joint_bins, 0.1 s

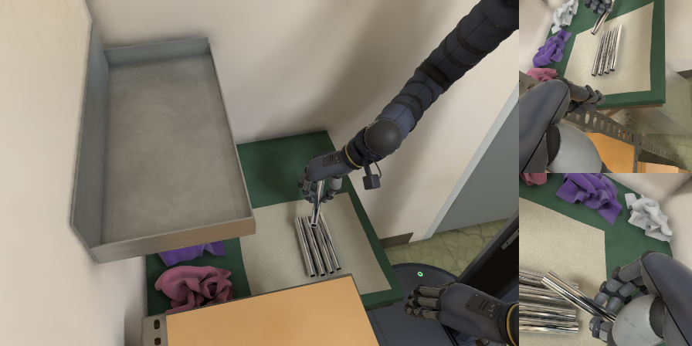R joints -2 26 -31 117 -11 -82 65, 427 -201 76, 2 4 -100, 90 -44 0, 13, tips 16 34 124, 21 62 125, 4 62 124, -13 60 122, -28 59 109. L joints 49 66 -89 130 47 -37 9, 340 152 143, 0 0 -100, -45 89 0, 96, tips 15 12 123, 21 -106 124, 4 -106 125, -13 -107 122, -28 -104 102. Torso joints 916. Camera 713 286 818, -18 -62 -76, -96 28 -1

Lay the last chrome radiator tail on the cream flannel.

130 127 124 128 129 131 123 0 128 128 128 128 128 128 128 128 128 128 128 128 128 128 128 128 128 128 128 128 128 128 255 128 128 128 128 128 128 128 128 128 128 128 128 128 128 128 128
